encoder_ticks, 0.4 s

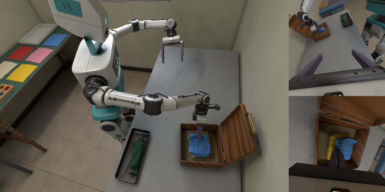R joints 92 24 -124 54 90 -81 41, 579 -366 71, -7 -44 -89, -15 -88 45, 3. L joints 70 52 -65 83 124 -80 -87, 492 162 228, -10 -76 -65, -94 29 -20, 126. Torso joints 402. Base. Camera 380 -800 1052, -9 63 -77, 99 -3 -15
3094,2319,635,2668,3077,1128,2518,3,2839,2644,1311,2992,3454,1139,1060,126,402,0,0,2048

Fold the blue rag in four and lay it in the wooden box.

3077,2310,659,2652,3052,1109,2520,0,2840,2643,1312,2992,3454,1138,1061,126,401,0,0,2048
